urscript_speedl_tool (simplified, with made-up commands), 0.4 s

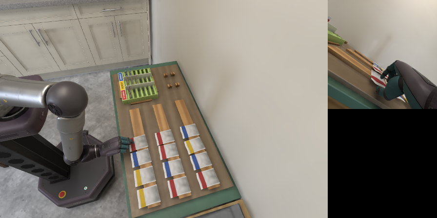R -144 767 314, 66 72 21, 68 -70 21, 13, tips 15 27 124, 15 67 126, 6 43 74, -10 40 66, -21 39 59. Base. Camera 808, 3 82 57, 100 -3 0

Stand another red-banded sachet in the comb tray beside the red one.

speedl(in_tool([0.001, 0.017, 0.017, 0.00, 0.00, 0.00]), a=5)
rq_move(221)
set_thumb([0.000, 0.000, 0.000])
set_index([0.000, 0.000, 0.000])
set_middle([0.000, 0.000, 0.000])
set_ring([0.000, 0.000, 0.000])
set_little([0.000, 0.000, 0.000])
set_base([0.000, 0.000, 0.000])
